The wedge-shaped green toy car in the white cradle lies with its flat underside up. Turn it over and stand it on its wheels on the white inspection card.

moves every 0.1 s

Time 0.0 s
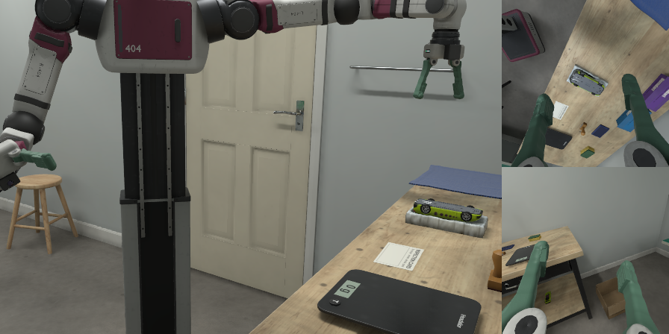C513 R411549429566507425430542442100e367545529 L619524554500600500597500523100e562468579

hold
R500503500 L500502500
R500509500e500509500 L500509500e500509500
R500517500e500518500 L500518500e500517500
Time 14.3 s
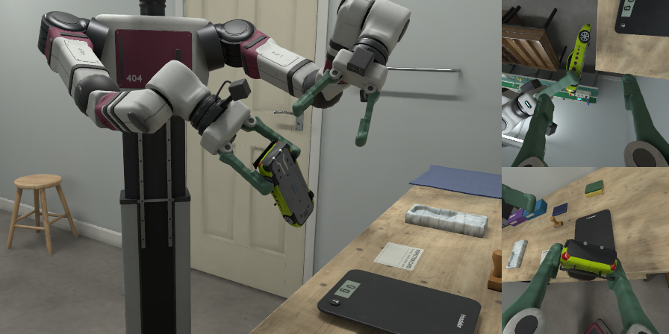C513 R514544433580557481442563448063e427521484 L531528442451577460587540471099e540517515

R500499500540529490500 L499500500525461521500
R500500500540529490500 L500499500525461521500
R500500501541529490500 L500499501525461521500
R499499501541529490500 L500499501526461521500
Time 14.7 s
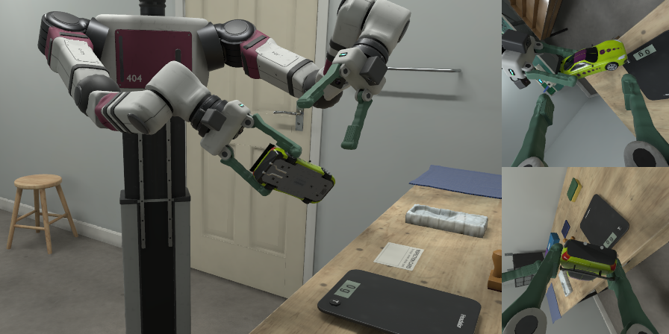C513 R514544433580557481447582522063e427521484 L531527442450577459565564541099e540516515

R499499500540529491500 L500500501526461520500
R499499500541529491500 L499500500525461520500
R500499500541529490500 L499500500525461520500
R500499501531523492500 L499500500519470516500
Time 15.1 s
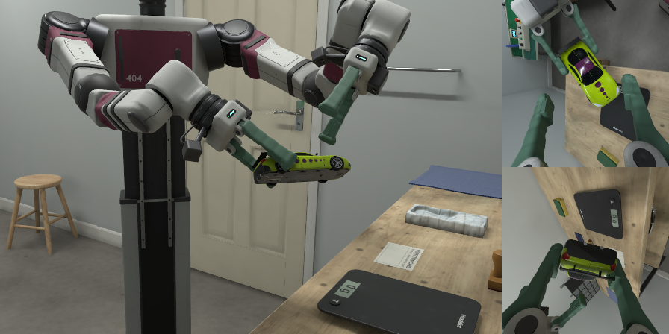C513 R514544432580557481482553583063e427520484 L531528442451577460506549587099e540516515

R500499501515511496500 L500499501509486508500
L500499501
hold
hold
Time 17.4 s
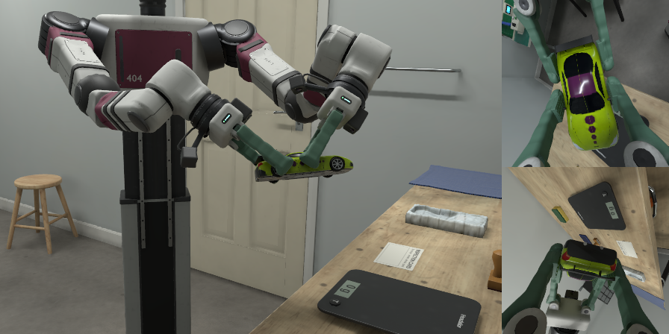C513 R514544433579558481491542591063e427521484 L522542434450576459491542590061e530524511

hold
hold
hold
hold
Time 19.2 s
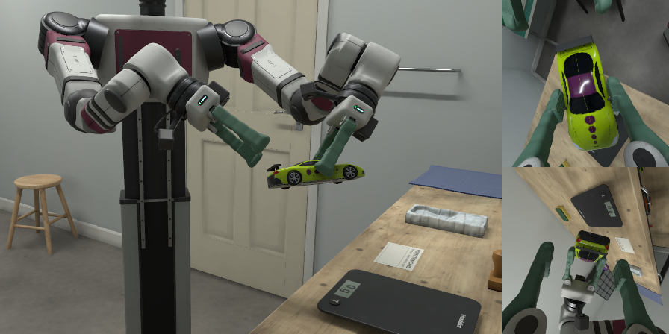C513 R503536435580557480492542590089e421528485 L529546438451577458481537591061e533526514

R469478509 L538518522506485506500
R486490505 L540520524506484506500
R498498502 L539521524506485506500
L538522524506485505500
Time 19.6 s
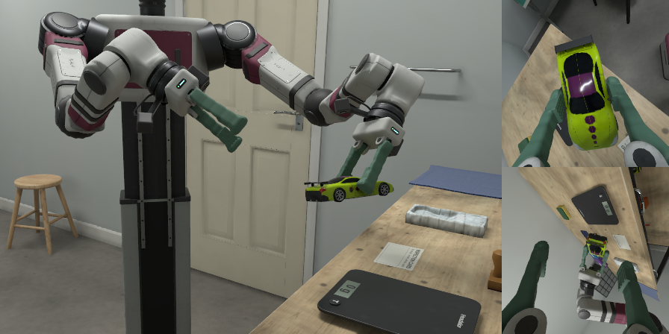C513 R497531437580557481492542590100e416531484 L546556449454576454457526586061e543528526

L536520525506485505500
L535517526506485505500
L534515527506484505500
L534515527506484505500
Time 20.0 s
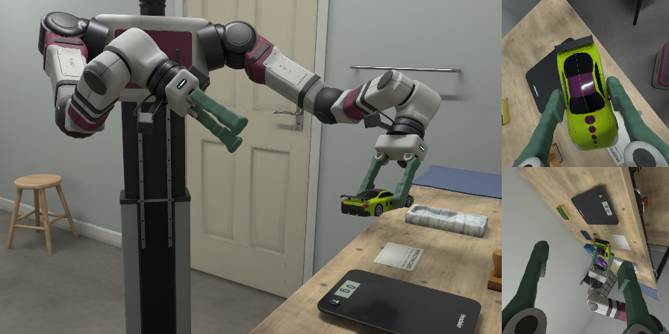C513 R497532437580557481492542591100e416531484 L562564460460577451435514575061e549528538

L533517528505485505500
L532520528505485505500
L528527528505485504500
L522533527504486503500
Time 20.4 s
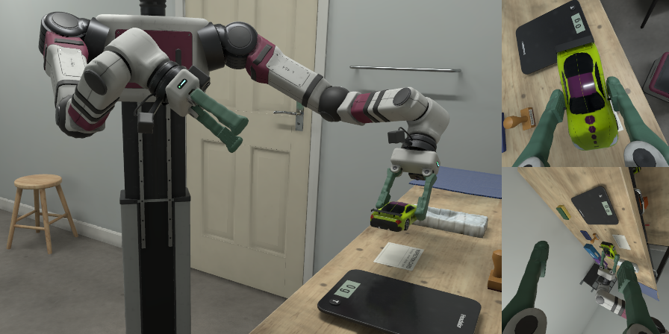C513 R497532437580557481492542591100e416531484 L575575472465578448419503559061e553528547

L515533523503488503500
L508526517502492502500
L504517510501496500500
L502507504
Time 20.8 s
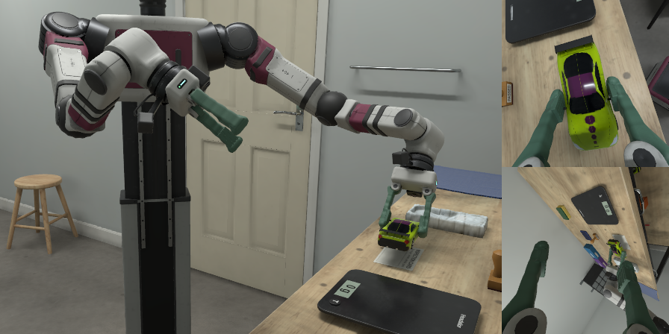C513 R497532437580557481492542590100e416531484 L579585479469578446414500550061e552531552

hold
L499499500500500500500
hold
L499505499
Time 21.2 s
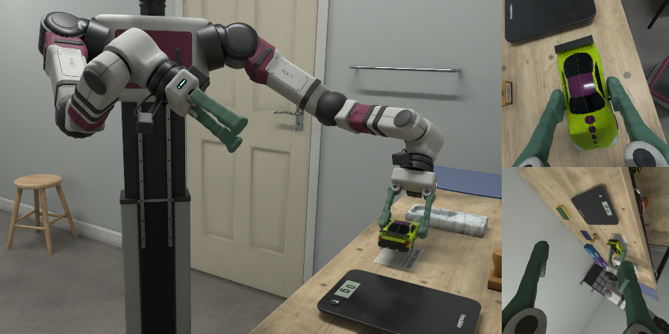C513 R497532437580557481492542591100e416531484 L579585479469579447413500550061e552531552

L498514496
L497518495500499500500
L498515497
L499509499
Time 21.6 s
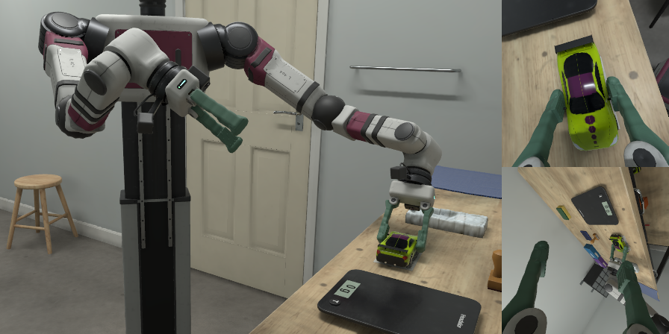C513 R497532437580557481492542591100e416531484 L578592477469579446413500550061e549533547

L500505500
L500503501
hold
hold
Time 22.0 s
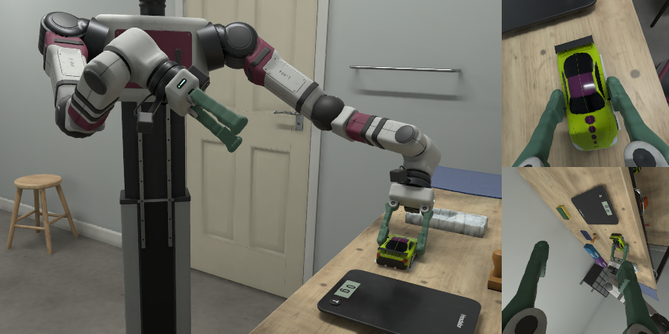C513 R497531437580557481492542590100e416531484 L578593477470579446413500549061e549533546

hold
hold
L499500500501500500517
hold
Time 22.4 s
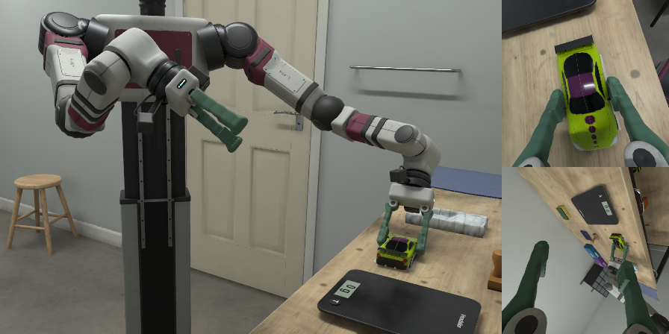C513 R497532437580557481492542590100e416531484 L578593477470579447413500549061e549534546

hold
hold
hold
hold
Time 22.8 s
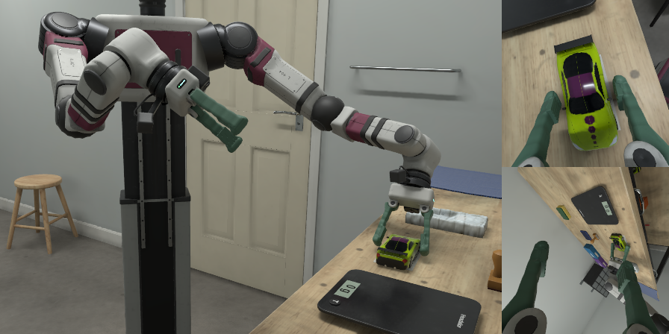C513 R497532437580557481492542590100e416531484 L578594477470579447413500549078e549534546

L502494502499500500522
L505485507
L507475511
L508466514
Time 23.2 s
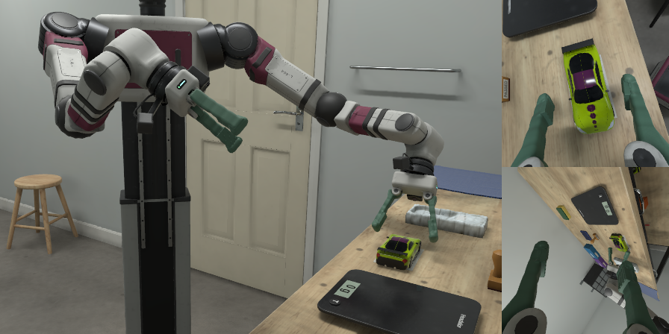C513 R497532437580557481492542591100e416531484 L581585480470579446413501549100e552532551

L507461515
L506460515
L506464512
L504472508
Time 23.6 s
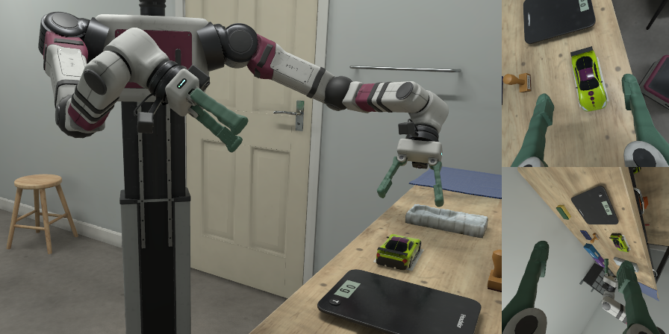C513 R497531437580557481492542590100e416531484 L584569486470579446413501549100e558522562

L502483505
L501493502
hold
hold
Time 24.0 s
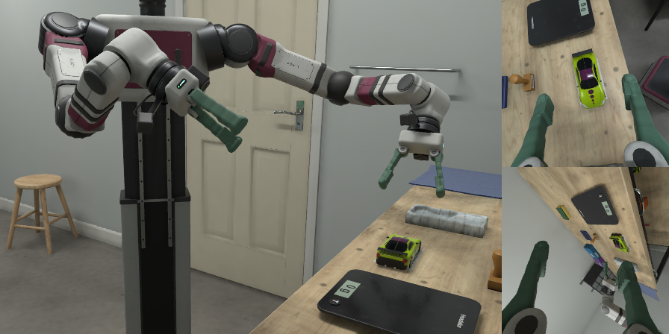C513 R497532437580557481492542591100e416531484 L584566487470579446413500549100e559519564

hold
hold
L501500500
hold
hold
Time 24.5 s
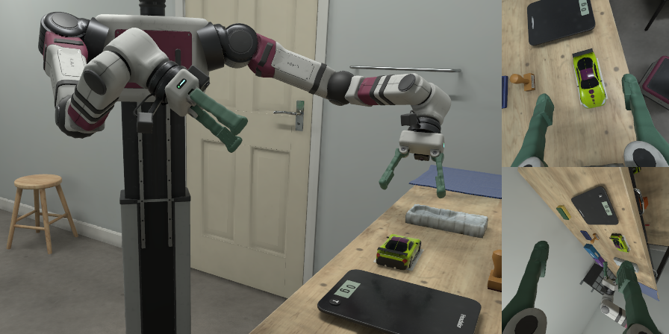C513 R497532437580557481492542590100e416531484 L584566487470579446413500549100e559519563

hold
hold
hold
hold
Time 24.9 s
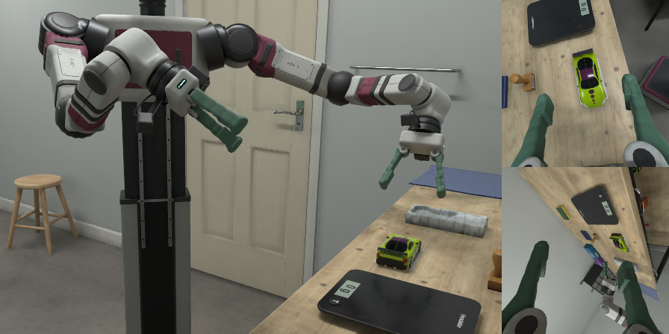C513 R497532437580557481492542590100e416531484 L584566487470579446413500549100e559519563

hold
hold
hold
hold
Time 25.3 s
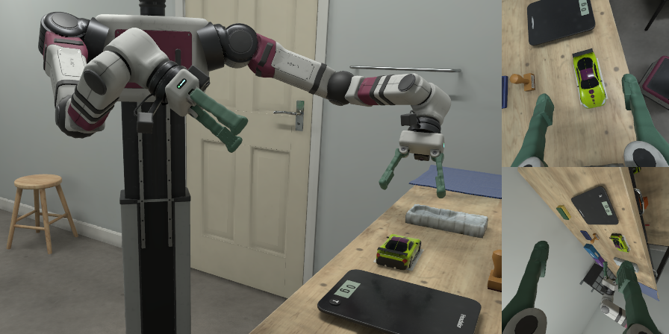C513 R497532437580557481492542590100e416531484 L584566487470579446413500549100e559519563

done
